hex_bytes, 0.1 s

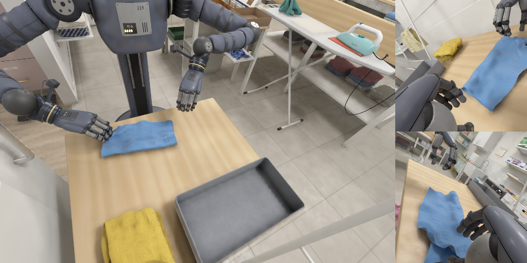R -276 535 395, 36 93 8, 93 -36 -9, 40, tips 15 19 124, 21 74 125, 4 75 125, -12 75 121, -27 77 109. L -1 492 530, -10 98 -15, 22 17 96, 35, tips 15 -22 124, 21 -72 125, 4 -71 126, -12 -72 121, -28 -74 110. Base. Camera 1389, 9 77 63, 99 -12 0

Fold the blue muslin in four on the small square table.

81182C85A7AC81A7BD93B800800800800800800800800800800800800800800800800800800800800800A44800800800800800800800800800800800800800800800800800800
